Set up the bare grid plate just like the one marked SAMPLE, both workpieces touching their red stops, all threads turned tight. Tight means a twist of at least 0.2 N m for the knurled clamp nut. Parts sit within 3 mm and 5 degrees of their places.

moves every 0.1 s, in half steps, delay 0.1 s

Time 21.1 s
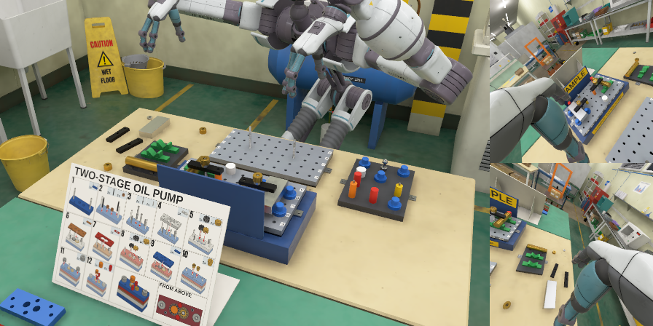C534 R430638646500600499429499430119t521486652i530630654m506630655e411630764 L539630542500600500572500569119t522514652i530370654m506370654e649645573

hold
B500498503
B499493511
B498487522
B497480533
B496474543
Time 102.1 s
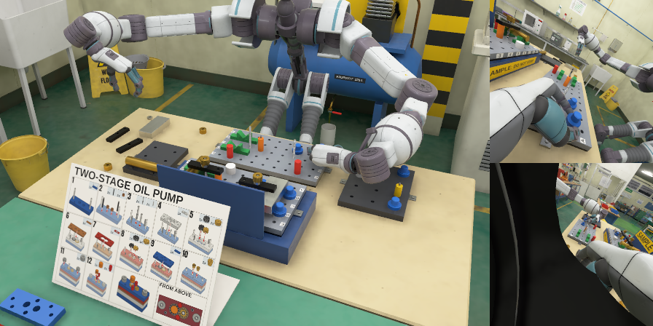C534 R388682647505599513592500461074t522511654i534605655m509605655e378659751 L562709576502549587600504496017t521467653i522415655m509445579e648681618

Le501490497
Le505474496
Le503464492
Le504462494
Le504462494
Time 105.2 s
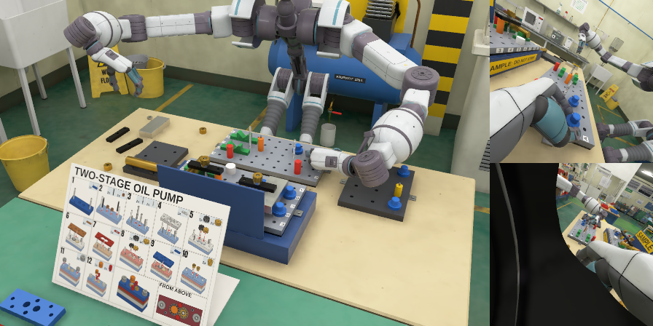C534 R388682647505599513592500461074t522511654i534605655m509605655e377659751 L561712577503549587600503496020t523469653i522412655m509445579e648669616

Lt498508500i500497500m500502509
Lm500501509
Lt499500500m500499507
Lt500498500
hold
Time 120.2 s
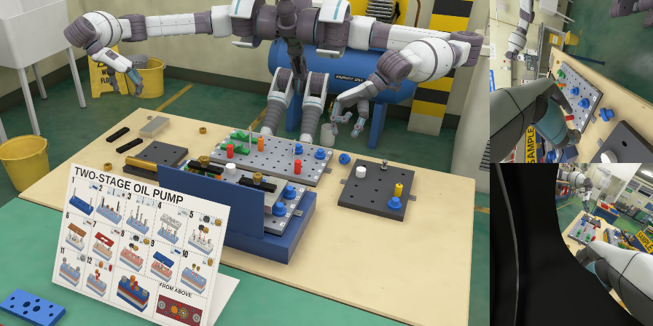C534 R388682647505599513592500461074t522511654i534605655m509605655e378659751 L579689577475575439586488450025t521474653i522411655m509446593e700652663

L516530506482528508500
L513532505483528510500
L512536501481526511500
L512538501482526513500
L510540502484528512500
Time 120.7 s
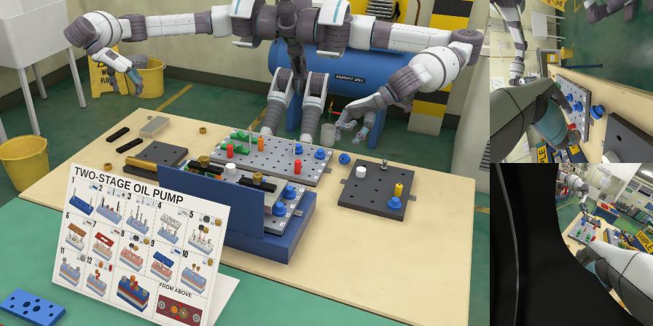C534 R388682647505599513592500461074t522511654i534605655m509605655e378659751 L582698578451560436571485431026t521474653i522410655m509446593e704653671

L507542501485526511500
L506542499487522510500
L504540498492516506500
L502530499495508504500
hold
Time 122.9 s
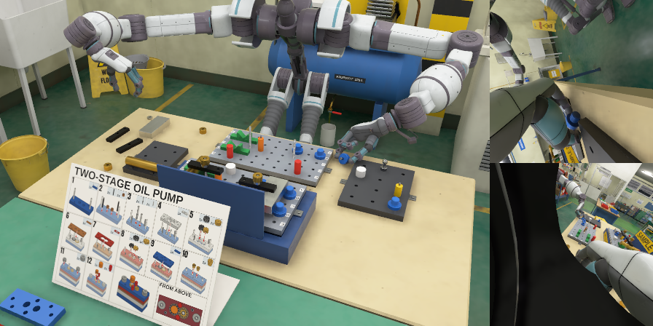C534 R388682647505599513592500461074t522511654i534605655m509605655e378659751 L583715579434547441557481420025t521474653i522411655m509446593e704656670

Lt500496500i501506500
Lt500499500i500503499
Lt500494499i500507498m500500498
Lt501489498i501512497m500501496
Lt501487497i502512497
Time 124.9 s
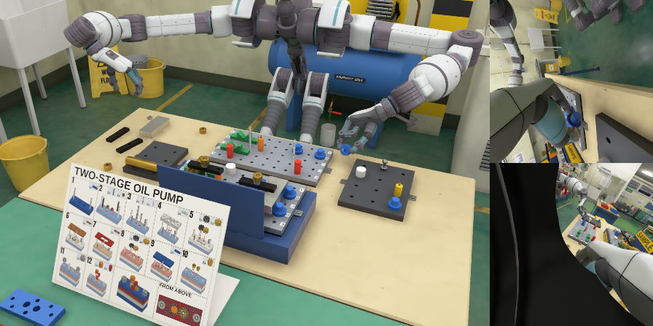C534 R388682647505599513592500461074t522511654i534605655m509605655e378659751 L582704578447558438565482426018t522469653i523417655m509444579e704654670

L482478491523470483500
L482480489524470485500
L479482488525470486500
L479484488525470486500
L479486488527470487500
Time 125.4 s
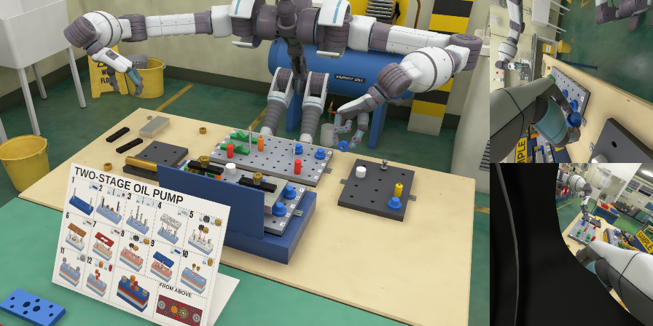C534 R388682647505599513592500461074t522511654i534605655m509605655e378659751 L578700576473577442580485442018t522469653i523417655m509444579e698655660

L481488487528470489500
L480490485526470490500e467490453
L480492485527470492500
L481492487528470494500
L482494486529470495500
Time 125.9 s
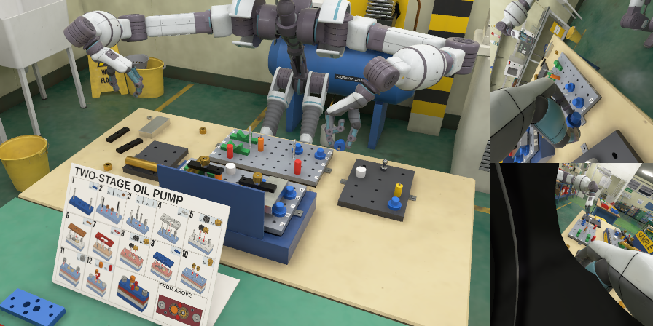C534 R388682647505599513592500461074t522511654i534605655m509605655e378658751 L574697573495591459592488463018t522469653i523417655m509444579e689653647

L484494485527470496500
L484496485527470496500
L484496485526472499500
L483496483527472501500
L485498483528470503500e479494479
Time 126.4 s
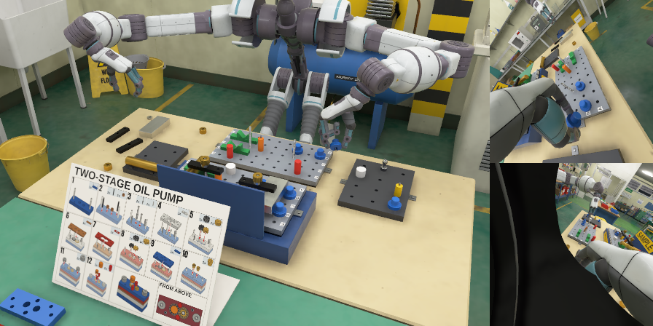C534 R388682647505599513592500461074t522511654i534605655m509605655e378658751 L570697570506598484599491486018t522469653i523417655m509444579e681653638

L486500484529470504500e480494481
L487498486527470505500
L487500486528470507500
L487500486526472508500
L488502484527472510500
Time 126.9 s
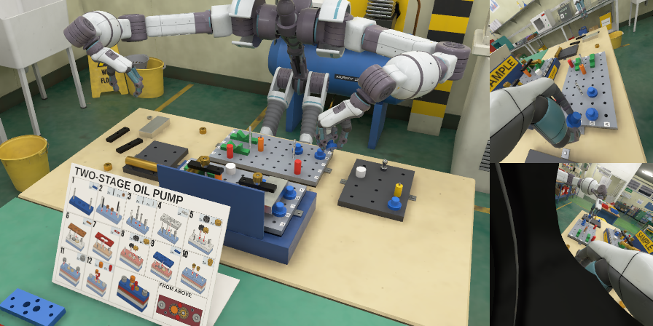C534 R388682647505599513592500461074t522511654i534605655m509605655e378658751 L566696568503599512599495511018t522469653i523417655m509444579e676653633

L489502485525470511500
L489502485526470512500
L489502485524470513500
L489506485525470515500e504506503
L490506487523470516500
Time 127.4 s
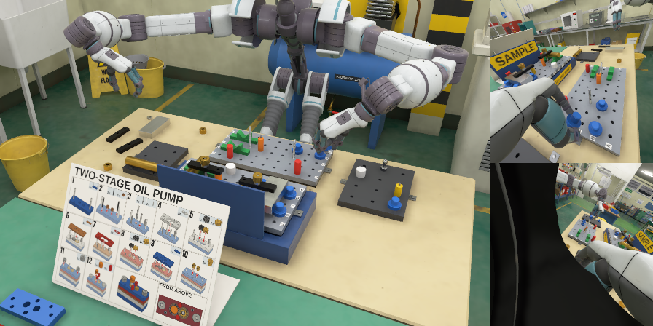C534 R388682647505599513592500461074t522511654i534605655m509605655e378658751 L563697565490594532594498534018t521469653i523417655m509444579e674655632

L490506487522470518500
L490508489520470519500
L492512488520472519500
L490514489521472521500
L490518489519470522500
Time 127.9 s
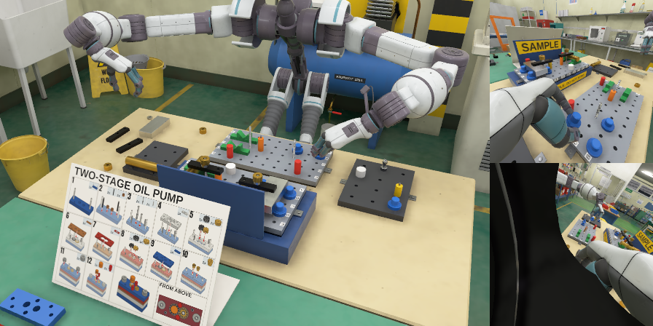C534 R388682647505599513592500461074t522511654i534605655m509605655e378659751 L558699562464581546580502560018t521469653i523417655m509444579e677659634

L491520491517470523500
L495524494515470524500
L496530497515470524500e523516525
L499536498511476519500
L500534500506486513500
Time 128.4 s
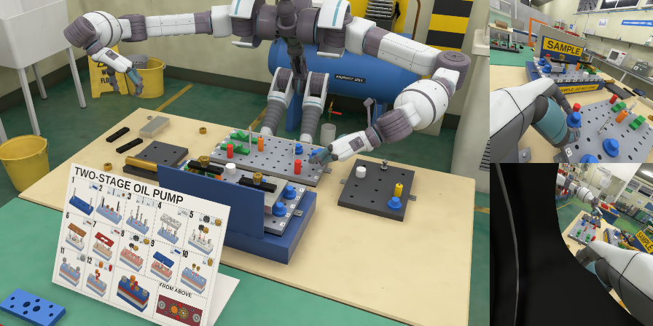C534 R388682647505599513592500461074t522511654i534605655m509605655e378659751 L555704559437563545561505579018t521469653i523417655m509444579e682664640

L499524503503494507500
hold
hold
hold
hold
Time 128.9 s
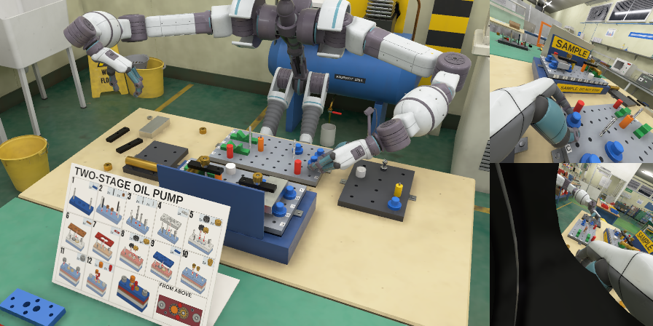C534 R388682647505599513592500461074t522511654i534605655m509605655e378659751 L555709559430558543555505583018t521469653i523417655m509444579e683666642

L500500500
L500502500502500499500
L500504500
L500504500
L500504500
L500506500
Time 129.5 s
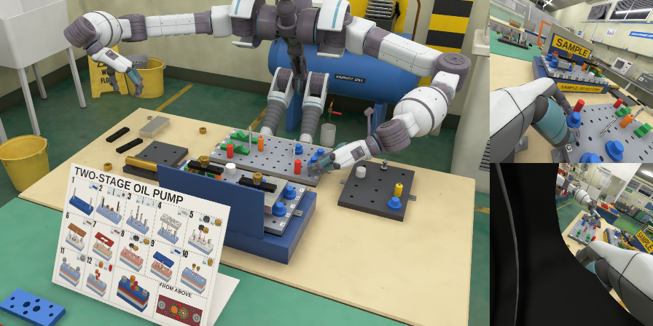C534 R388682647505599513592500461074t522511654i534605655m509605655e378659751 L555709559431558543555505583018t521469653i523417655m509444579e683667641

L500506500
L500506500
L500506500
L500508500
hold
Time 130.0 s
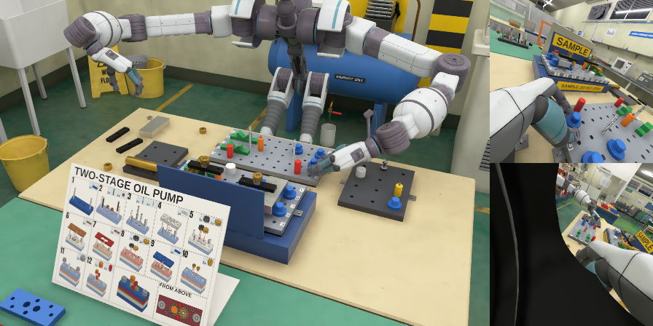C534 R388682647505599513592500461074t522511654i534605655m509605654e378659751 L555711559431558543555505583018t521469653i523417655m509444579e683667641

hold
hold
Lt500494499i501506499
Lt499500500i500501500
Lt500501500i500499500
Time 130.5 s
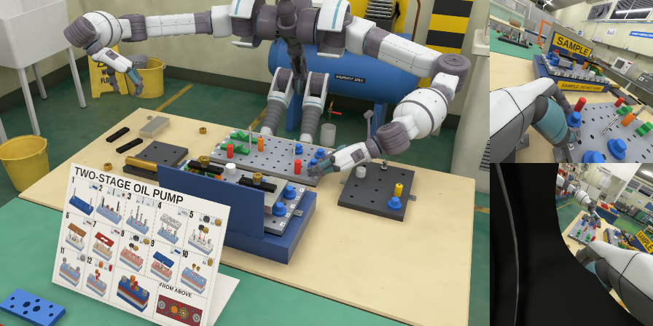C534 R388682647505599513592500461074t522511654i534605655m509605655e378659751 L555711559431558543555504583018t523469653i523417655m509444579e683667641

hold
Lt499502500
Li500499500
Lt499506500i500495500m500500501
Lt498508500i499494499m500501506
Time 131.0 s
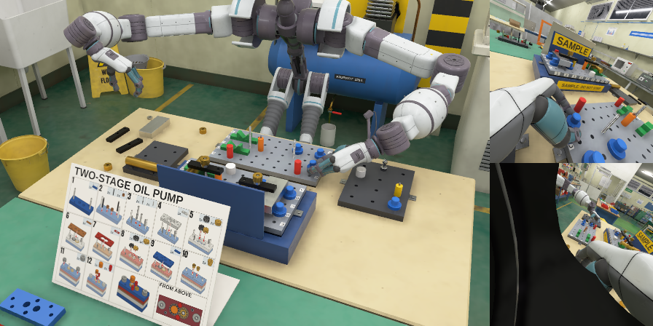C534 R388682647505599513592500461074t522511654i534605655m509605655e378659751 L555711559431558543555504583021t523471653i523415655m509444579e683668641

Lt497508501i499495500m500500507
L500502500t497506500m500500507
Lt497505500m500500507
Lt497503500m500501506
Lt496502500
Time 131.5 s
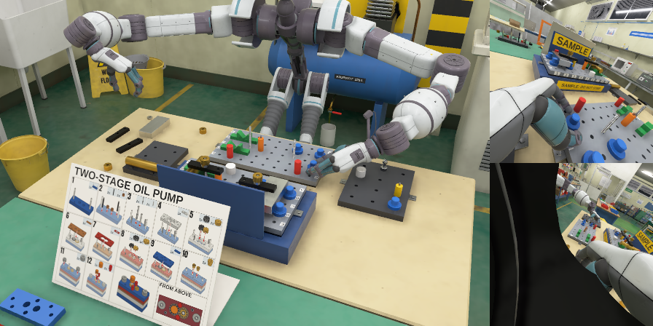C534 R388682647505599513592500461074t522511654i534605655m509605655e378659751 L555711559431558543555504583030t523477653i522408655m509445588e683668641

Lm500500502
hold
L502494499m500500501
L502478499t495501501
L502454499499500498500
L500434500495502494500t500498500e504466500
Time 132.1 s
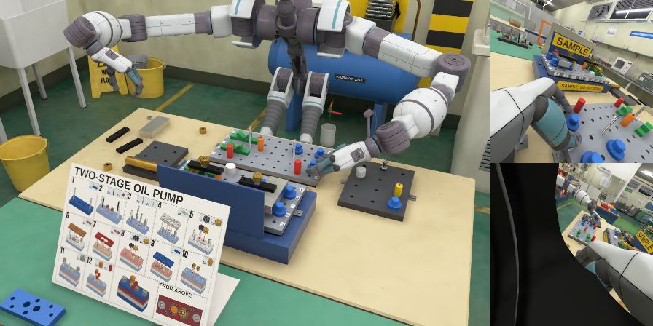C534 R388682647505599513592500461074t522511654i534605655m509605655e378659751 L555710559431558543555504583031t520479653i522408655m509446592e683667641

L499416498491504485500t503496500
L503402496485508476500
L515404489483510473500t502498500
L531420481483510473500
L543446473485508478500e495466494
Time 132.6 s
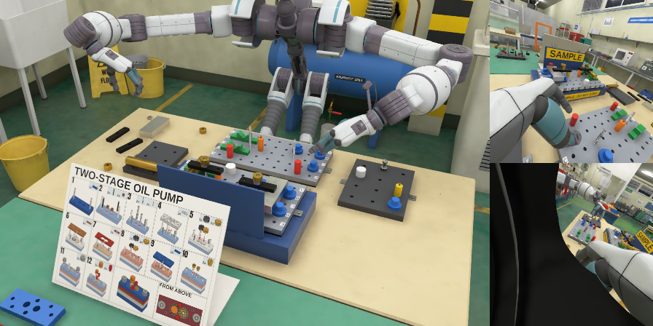C534 R388682647505599513592500461074t522511654i534605655m509605655e378658751 L556689558442571540560504580028t521475654i522408655m509446593e683657640

L546474472488506484500
L536494479493504490500
L517502490
L505500496
hold
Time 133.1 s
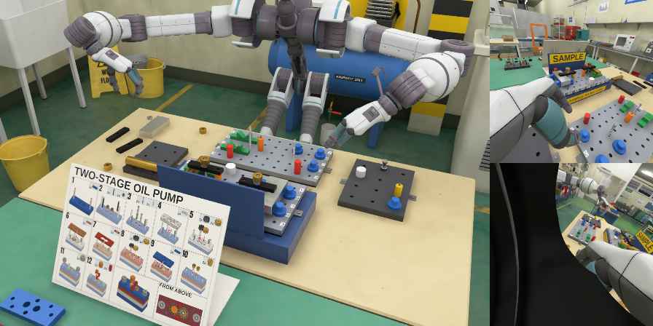C534 R388682647505599513592500461074t522511654i534605655m509605655e378659751 L566682553453581535564503577028t521475654i522408655m509446593e682652639

hold
Lt500501500i500498500m500500501
Lt500509501i501490501m499498514
Lt500523501i505476501m498487538
Lt500532499i510469499m497455555
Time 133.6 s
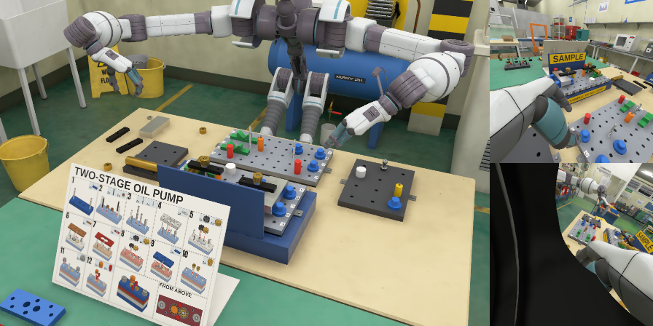C534 R388682647505599513592500461074t522511654i534605655m509605655e378659751 L566682553453581535564503577031t521477654i522405655m509446597e682652639

Lt501525498i508477498m501431544
Lt500517497i507489499m502440521
Li503494499m503470502
Lm501488499
hold
